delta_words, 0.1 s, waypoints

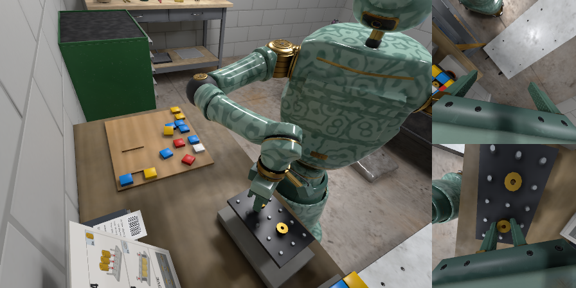R 154 502 344, 0 100 0, -53 0 -84, 27. L 612 367 143, 0 100 0, 92 0 -40, 110. Base. Camera 625, 5 67 74, 100 -7 0

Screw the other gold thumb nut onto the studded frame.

R down 3 tipaway 0 close 26 L near 1 tipaway 0 B500500500
